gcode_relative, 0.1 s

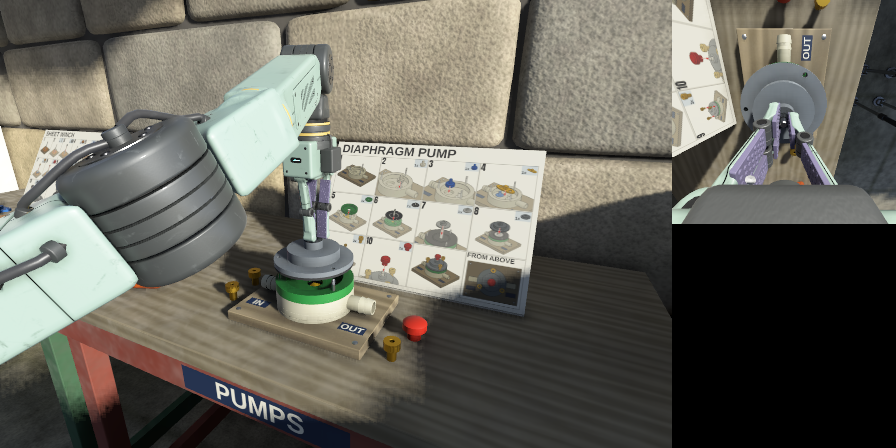R 823 -111 158, 0 0 -100, -100 -4 0, 10. Base. Camera 322 -442 372, 82 47 -33, 49 -87 -1

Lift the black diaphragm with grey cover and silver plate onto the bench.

G91 G1 X-0.3 Y-2.5 Z13.4 A0.0 B0.0 C0.0 S0.0
